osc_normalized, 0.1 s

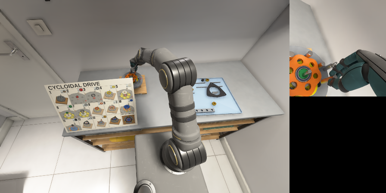R 606 158 134, 7 -3 -100, 87 49 4, 4, tips 13 30 105, 20 46 105, 6 47 106. Base. Head -6 57. Camera 10 152 690, 55 -6 -83, -10 -99 0

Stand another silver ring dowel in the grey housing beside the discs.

[-0.001, 0.002, -0.015, 0.000, 0.000, 0.000, 1.00, 0.000, 0.000, 0.000, 0.000, 0.000, 0.000, 0.000, 0.000, 0.000, 0.000, 0.000, 0.000, 0.000, 0.000]
